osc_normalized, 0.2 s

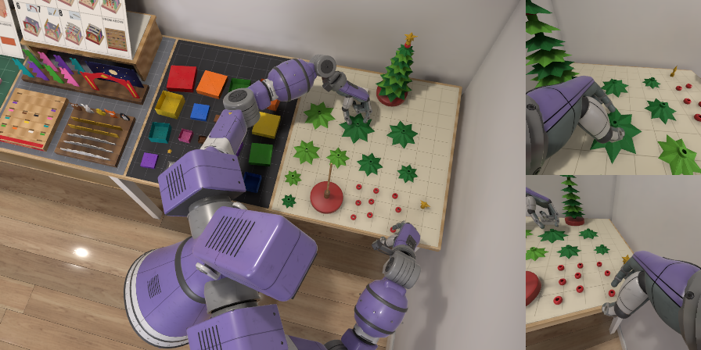R 535 3 68, -20 37 -91, 89 46 -1, 21, tips 15 21 124, 15 72 125, 6 43 74, -10 40 66. L 571 392 51, -9 -56 -82, -99 17 0, 21, tips 15 -21 124, 15 -72 125, 6 -43 74, -10 -40 66. Base. Camera 191 -259 1437, 2 37 -93, 96 -25 -8

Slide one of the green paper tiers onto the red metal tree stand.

[0.150, 0.228, -0.068, 0.023, 0.006, 0.041, 0.54, 0.000, 0.000, 0.000, 0.000, 0.000, 0.000, 0.000, 0.000, 0.000, 0.000, 0.000, 0.000, 0.000, 0.000, 0.000, 0.000, 0.000, 0.000, 0.56, 0.000, 0.000, 0.000, 0.000, 0.000, 0.000, 0.000, 0.000, 0.000, 0.000, 0.000, 0.000, 0.000, 0.000, 0.000]
